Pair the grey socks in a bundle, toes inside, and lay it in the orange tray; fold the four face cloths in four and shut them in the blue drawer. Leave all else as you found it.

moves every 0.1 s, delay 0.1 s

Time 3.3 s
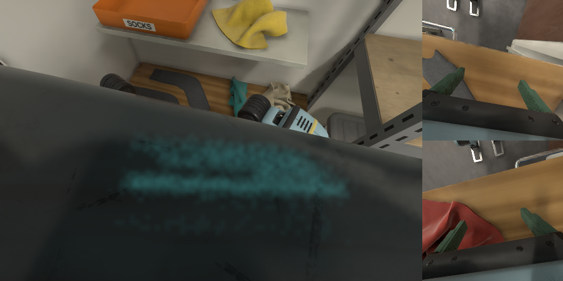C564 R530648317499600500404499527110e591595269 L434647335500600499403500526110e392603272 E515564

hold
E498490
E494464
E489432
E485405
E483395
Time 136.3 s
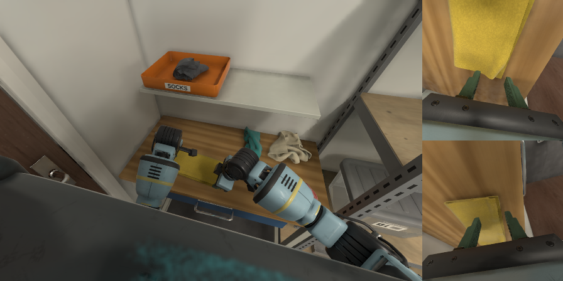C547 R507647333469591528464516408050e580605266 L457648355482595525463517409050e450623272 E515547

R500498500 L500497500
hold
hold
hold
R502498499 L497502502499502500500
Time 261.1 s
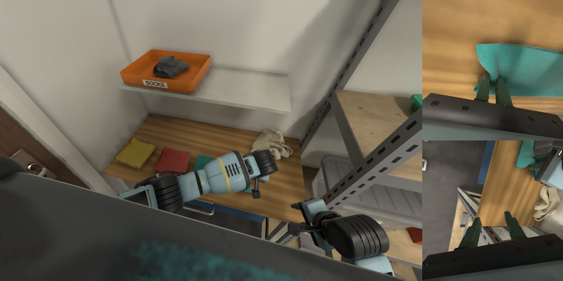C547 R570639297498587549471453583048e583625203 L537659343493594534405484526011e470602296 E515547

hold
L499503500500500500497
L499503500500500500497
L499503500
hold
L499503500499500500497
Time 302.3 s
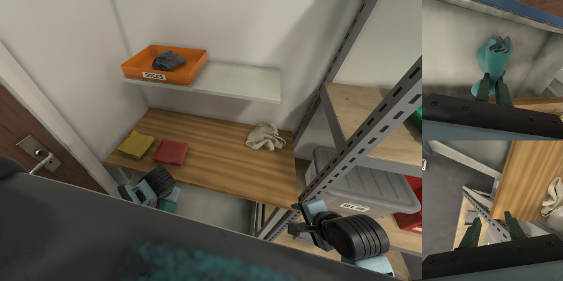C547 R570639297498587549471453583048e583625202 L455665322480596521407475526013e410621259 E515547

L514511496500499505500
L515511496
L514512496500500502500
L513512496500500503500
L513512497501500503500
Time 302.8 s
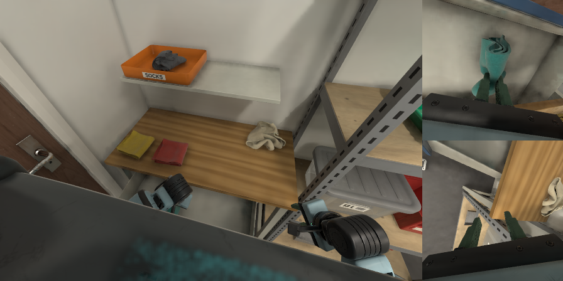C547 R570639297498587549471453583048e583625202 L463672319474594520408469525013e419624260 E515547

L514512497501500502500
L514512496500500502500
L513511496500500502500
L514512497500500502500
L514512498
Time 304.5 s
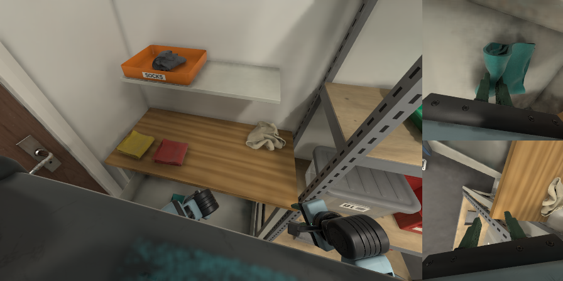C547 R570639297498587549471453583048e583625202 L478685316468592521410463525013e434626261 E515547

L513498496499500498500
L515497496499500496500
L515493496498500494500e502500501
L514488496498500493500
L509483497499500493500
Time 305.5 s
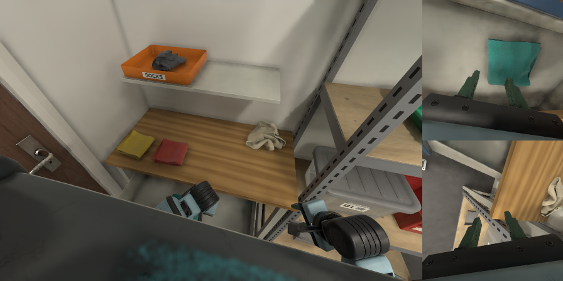C547 R570639297498587549471453583048e583625202 L486672314485597519405481526053e432627259 E515547

L492481502500500496500
L491482503500500497500
L492482504500500498500
L492482505501500498500
L491483506
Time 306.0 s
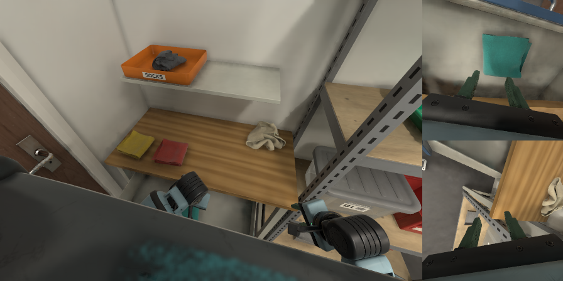C547 R570639297498587549471453583048e583625202 L482662316492598519404487526053e427626260 E515547

L491484507501500499500
L491483509502501498500
L491484510
L492486509501500499500
L493488508
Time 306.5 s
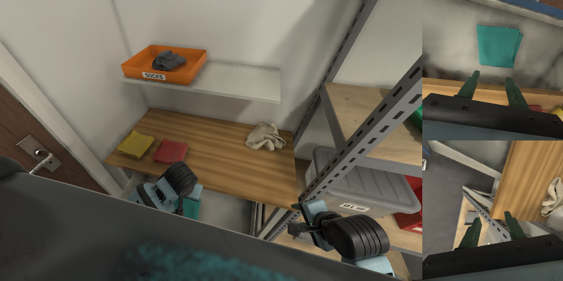C547 R570639297498587549471453583048e583625202 L477653320495597522404489526053e424625263 E515547

L494492506501500499500
L496495504
L498498502
hold
hold
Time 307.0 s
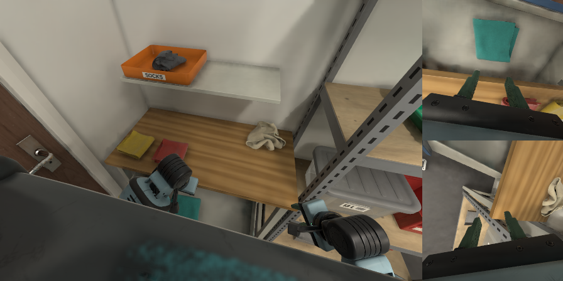C547 R570639297498587549471453583048e583625202 L474649323496597523404490526053e423624264 E515547

L499498505
L497496511500499501500
L494495519501499501500
L493494524501498501500
L492493529501498501500
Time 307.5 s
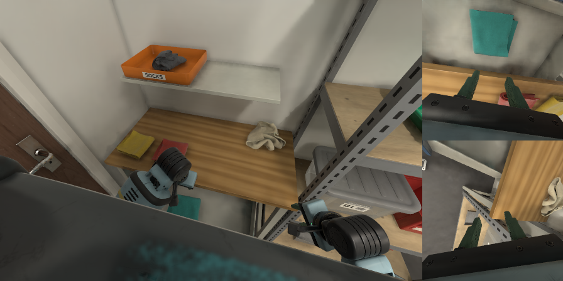C547 R570639297498587549471453583048e583625202 L472647330494597524404488524053e423623269 E515547

L493494531502498501500
L493495532502498502500
L493496533502498502500
L494498533501498501500
L495499532501498501500
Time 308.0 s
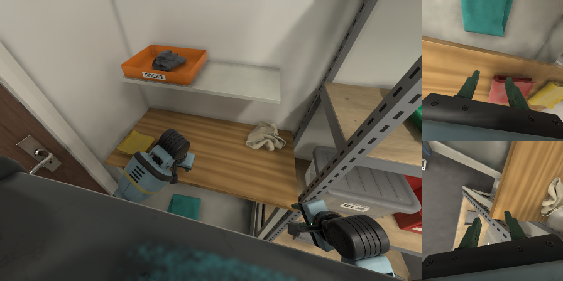C547 R570639297498587549471453583048e583625202 L468645348490596526403485520053e426618280 E515547

L496500532500498502500
L497502531499497503500
L497504532499497503500
L497506531499498502500
L498506528499498502500
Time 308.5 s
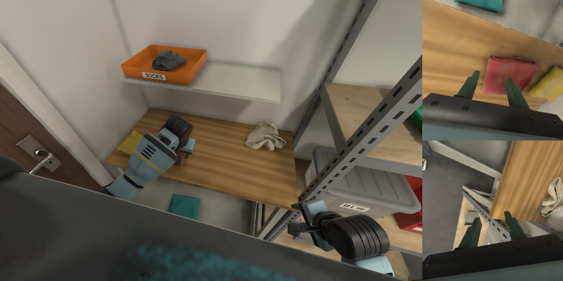C547 R570639297498587549471453583048e583625202 L466647366485596523403481516053e432612292 E515547

L499506523499498502500
L500505517
L500503511
L500501505
hold
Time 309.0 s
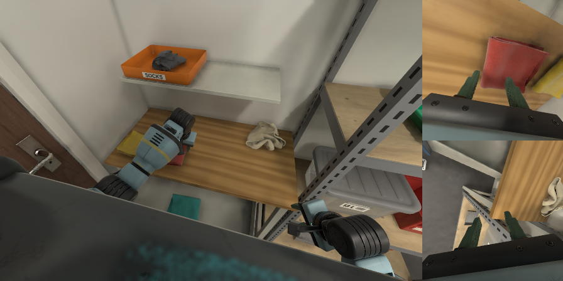C547 R570639297498587549471453583048e583625202 L466649374483596522403480514053e436608297 E515547

L500500500
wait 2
L499502500
L499505500
L498508501
L498510501
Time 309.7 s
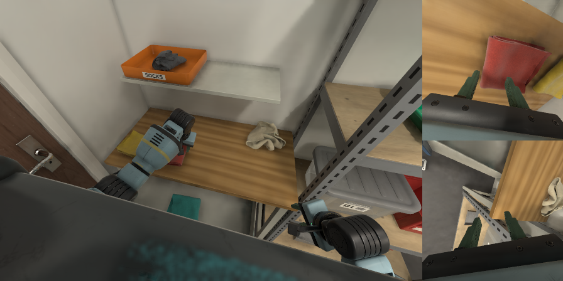C547 R570639297498587549471453583048e583625202 L465651374483596522403480514053e436609297 E515547

L499512500
L500513500
L500512500
L500510500
L500508500
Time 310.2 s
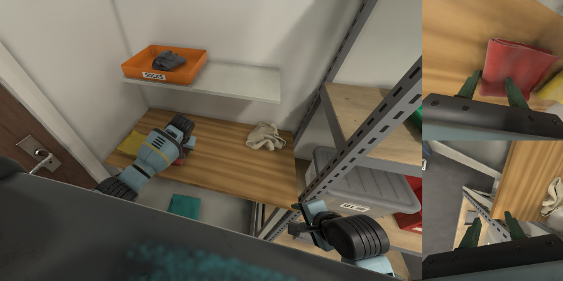C547 R570639297498587549471453583048e583625202 L465657374483596522403480514053e436610296 E515547

L500505500
L500503500
hold
hold
L499501500500500501497
L498501500
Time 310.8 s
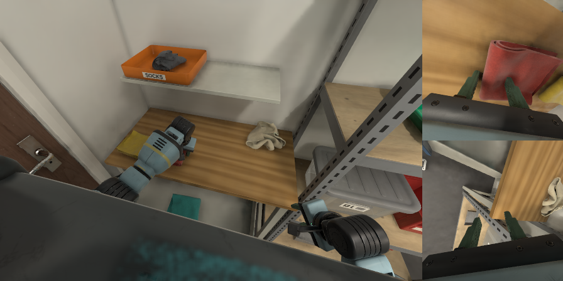C547 R570639297498587549471453583048e583625202 L465658374483596522403479514053e436610296 E515547

L498501500500499501497
L498501500
L498501500500500500497
hold
L498501500500500501497
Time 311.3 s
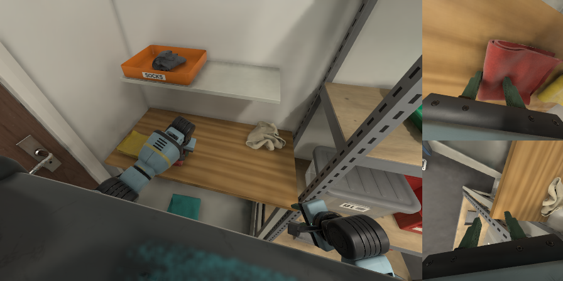C547 R570639297498587549471453583048e583625202 L464659374482596522403478514044e436610296 E515547

L497501501
L498501501500500500497
L498501501500500500500
L498501500500500501497
hold
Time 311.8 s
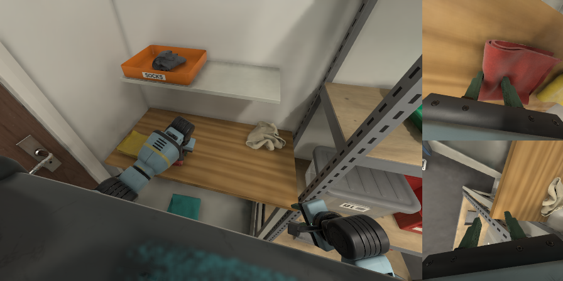C547 R570639297498587549471453583048e583625202 L463659374480596522404477514035e436610296 E515547

L498501500500500500497
hold
L498501500500500500497
L498501500500500501500
L498501500500500501497
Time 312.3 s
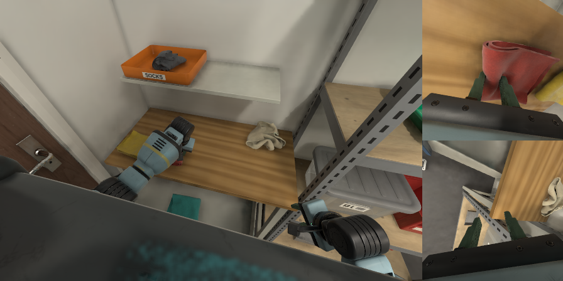C547 R570639297498587549471453583048e583625202 L463658375480595523404476514030e435610296 E515547

hold
L498502500499500500497
L498502501
L498502501500500501497
hold
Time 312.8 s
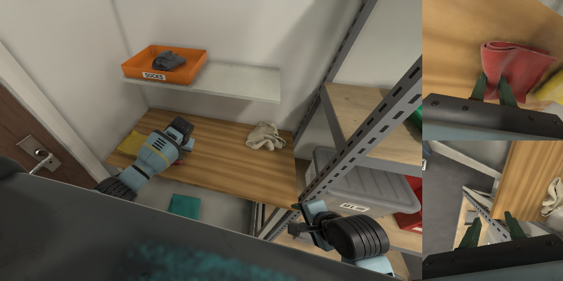C547 R570639297498587549471453583048e583625202 L462658375479595522404475514022e435609296 E515547

L498502500500500500497
hold
L499502500500500500497
hold
L499502500
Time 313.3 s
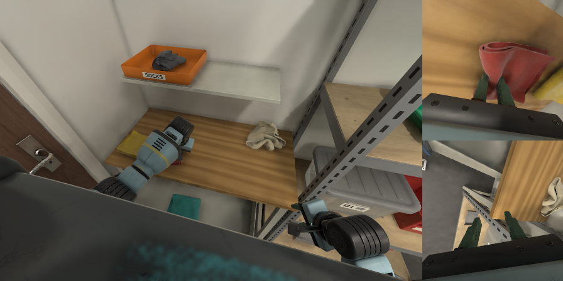C547 R570639297498587549471453583048e583625202 L461658375478595523404474514018e435609296 E515547

hold
hold
L499502500499500500495
hold
L500502500500500500495
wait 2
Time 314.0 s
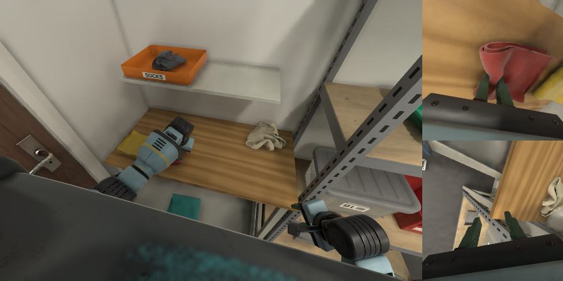C547 R570639297498587549471453583048e583625202 L461658375477595523404474514015e435609296 E515547

L498499500500500499500
L496495500499500497495
L493489500499500495500e487498500
L490484501500500494504
L490481501500500493500
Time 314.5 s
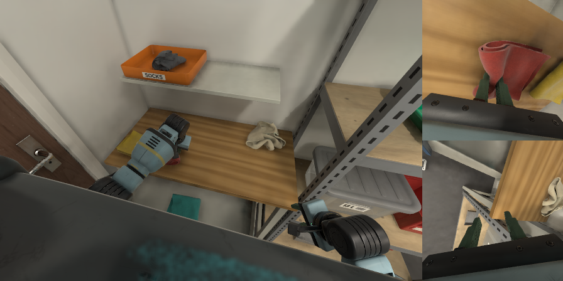C547 R570639297498587549471453583048e583625202 L458654375484596523403480514014e430609296 E515547

L490479501500500493500
L489477501500500494500
L489476501500500494500
L489474502500501495500
L489472502500500496504
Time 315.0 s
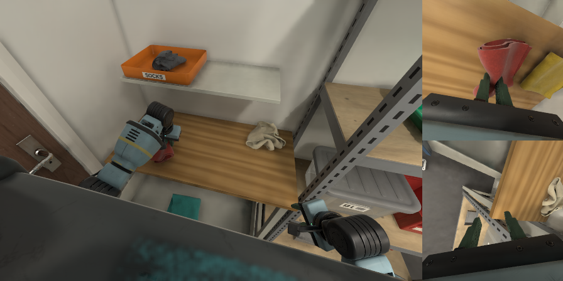C547 R570639297498587549471453583048e583625202 L452640376495597523401492514013e424607296 E515547

L490473502500500496500
L490476502500500496500
L491481501500500495500
L491486500501500496500
L490492497501501497500
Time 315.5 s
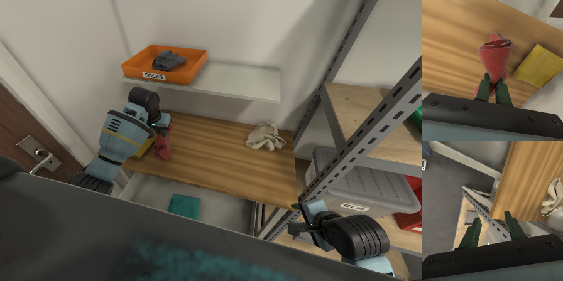C547 R570639297498587549471453583048e583625202 L447628376502597524401499514012e419605297 E515547

L490496492501503498500
L489497485501503499500
L487498479501503500500
L486498475501503499500
L486499473501503499500
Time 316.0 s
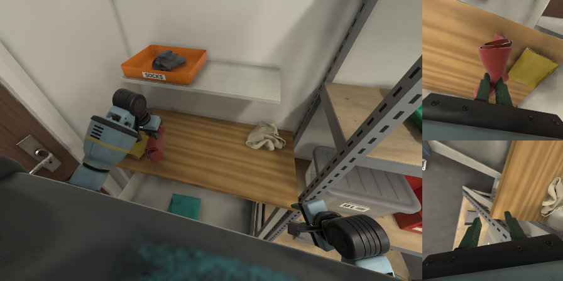C547 R570639297498587549471453583048e583625202 L440626367505596526402500519012e411608289 E515547

L486499474501503500500e478505477
L486500475501503500500e470497478
L487501476500503499500e466492479
L488503477e469491481
L488506477499502500500e476495479
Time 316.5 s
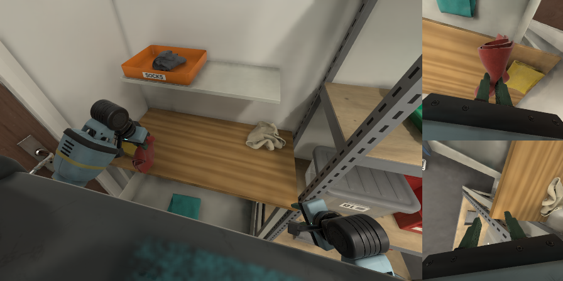C547 R570639297498587549471453583048e583625202 L433627354507596528403500523012e396607278 E515547

L488508476498503500500
L488510476498503500500
L488513477
L488514478499502500500
L489515480498503500500
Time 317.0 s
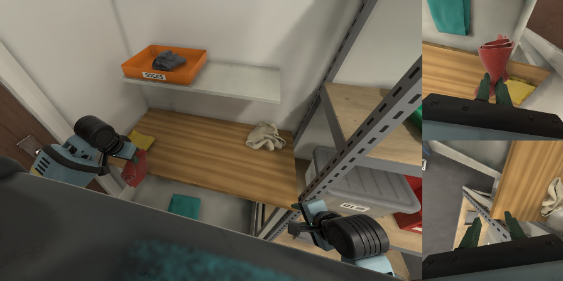C547 R570639297498587549471453583048e583625202 L426632341507596526404500526012e388606264 E515547

L490516483498503501500
L491517486498502501500
L492518490499502501500
L492519493499502502500
L492521494498501504500
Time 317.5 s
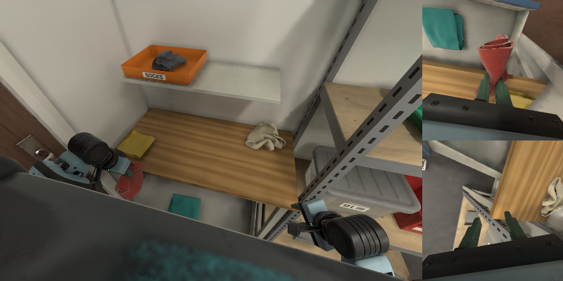C547 R570639297498587549471453583048e583625202 L421642334506597523405499530012e385606254 E515547

L493523495498501504500
L495523496499501503500
L496519498499501503500
L497515499
L498509500500501502500
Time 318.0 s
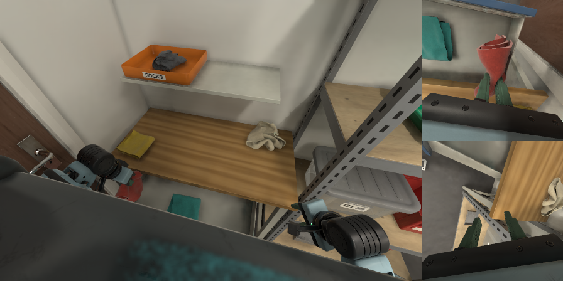C547 R570639297498587549471453583048e583625202 L418653332500598520405494531012e385607252 E515547

L499505500
hold
hold
hold
hold
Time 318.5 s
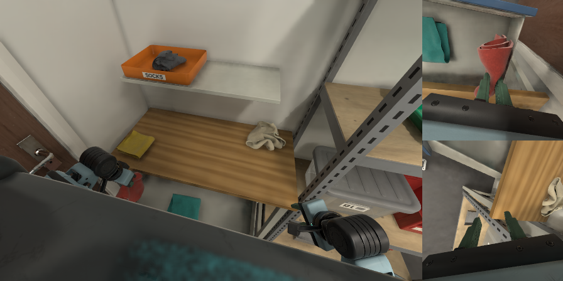C547 R570639297498587549471453583048e583625202 L418654332499598520405493531012e385607252 E515547

hold
hold
hold
hold
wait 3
L500503500500500502500
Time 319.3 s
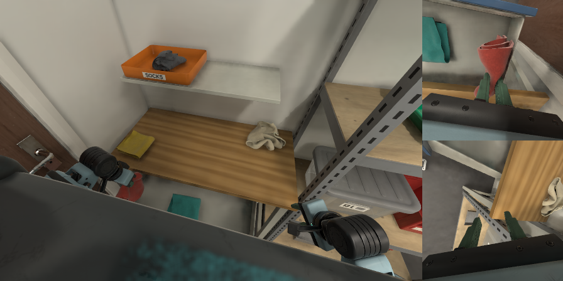C547 R570639297498587549471453583048e583625202 L418654332499598520405493531012e385607252 E515547

L500507500500500504500
L501511500500500506500
L502514499501500508500
L503515499501500509500
L504516499501500510500
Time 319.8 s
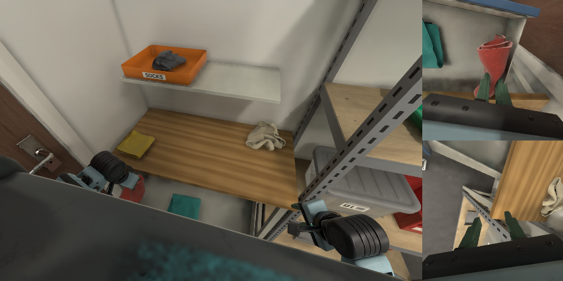C547 R570639297498587549471453583048e583625202 L419661332488597520407482530012e388609253 E515547

L507515498501500508500
L510514497500500506500
L511514497500500506500
L512514497501500506500
L512514497501500504500
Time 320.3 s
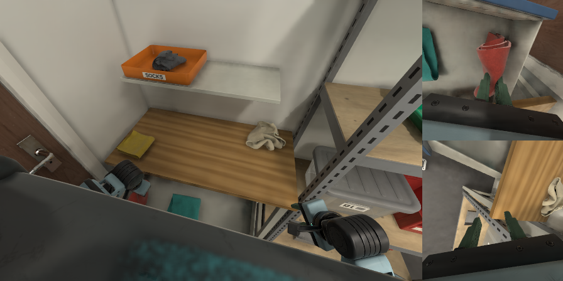C547 R570639297498587549471453583048e583625202 L424669330475595521410470530012e395614255 E515547

L512514497500500503500
L512514497
L512514497500500502500
L512514497500499503500
L513514497
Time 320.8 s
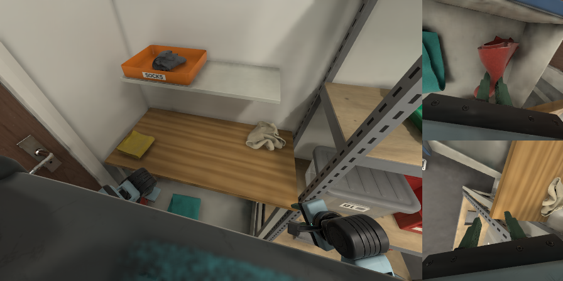C547 R570639297498587549471453583048e583625202 L431677328471593521411466530012e401618256 E515547

L513513497500500502500
L512513497501500502500
L512511498501500502500
L510509499
L507507499500500501500
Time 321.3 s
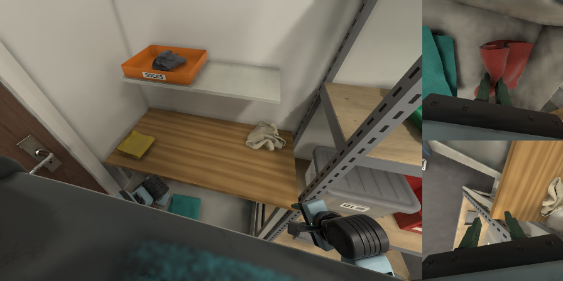C547 R570639297498587549471453583048e583625202 L437684327469593521412463529012e408621256 E515547

L505505499
hold
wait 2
L500500500500500501500
L502500500500500500540
L505499498500500498540
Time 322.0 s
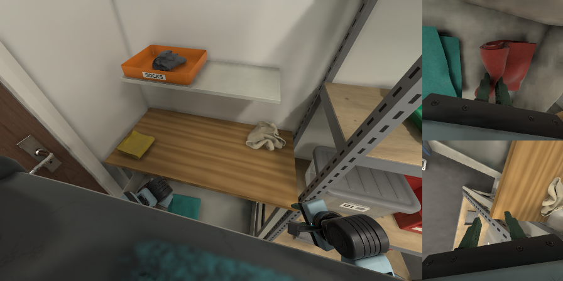C547 R570639297498587549471453583048e583625202 L439685327468592521412463529013e409621256 E515547

L509498497499500497532
L512496497498500495500
L512491497498500494500
L510486497498500493500
L508483498499500493500
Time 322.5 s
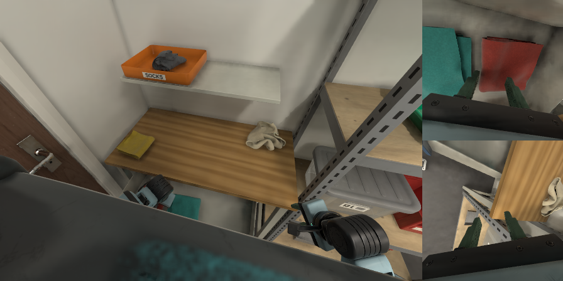C547 R570639297498587549471453583048e583625202 L444682325476595519409471530053e410622255 E515547

L504482499499500494500
L500482499499501496500
L498482500500501497500
L496482501500500497500
L495482502500500497500
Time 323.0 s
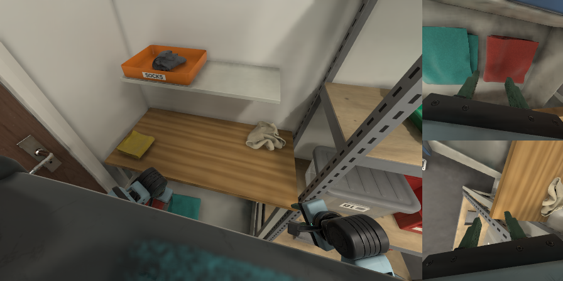C547 R570639297498587549471453583048e583625202 L445672325485597518407480531053e406620255 E515547

L493483502501500497500
L492486502
L493489502500500499500
L495493502500500499500
L496496501500500499500
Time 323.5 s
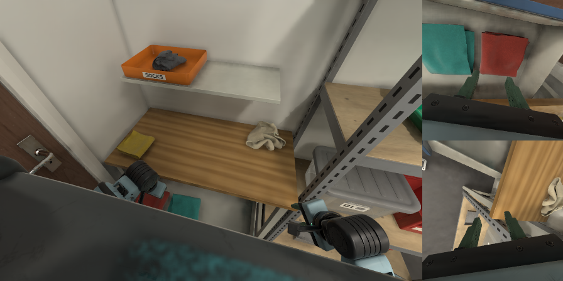C547 R570639297498587549471453583048e583625202 L442664326489598519406484531053e402618255 E515547

hold
hold
L500500500
hold
L499496501
L497490502501500500500
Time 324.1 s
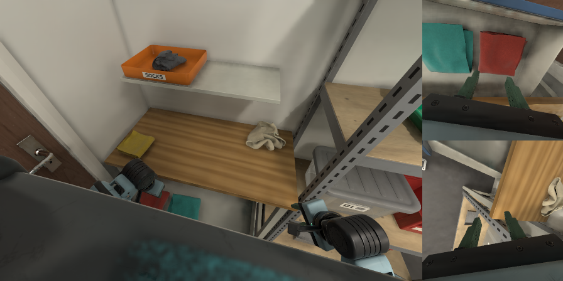C547 R570639297498587549471453583048e583625202 L441663326490598519406484531053e401618255 E515547

L495483505
L493476508502500499500
L490473512502501499500
L488475515503501499500
L488481519
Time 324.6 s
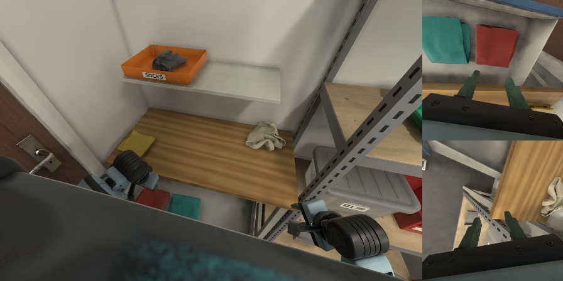C547 R570639297498587549471453583048e583625202 L437651331491597522406484531053e398615259 E515547

L487488522502501500500
L487493527502501501500
L487495531502500501500
L487495535502500501500
L488496537502501501500
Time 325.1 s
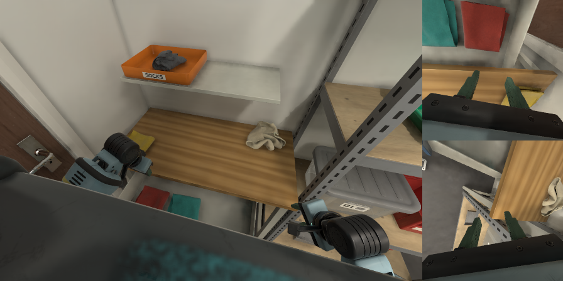C547 R570639297498587549471453583048e583625202 L430646345491596526407483531053e397612269 E515547

L489497538
L490498538502501500500
L490499536502501501500
L490501534500500502500
L492503533
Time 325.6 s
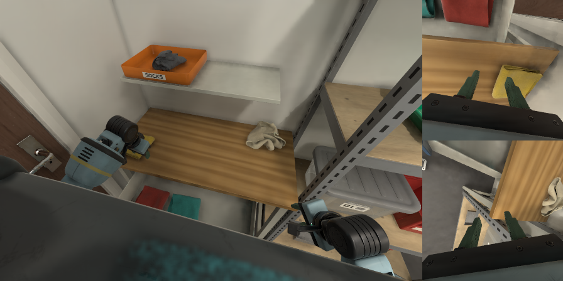C547 R570639297498587549471453583048e583625202 L423645366490595528407481532053e401607283 E515547

L493505534499500501500
L493506532498500502500
L494507528
L496506521499499501500
L498504514
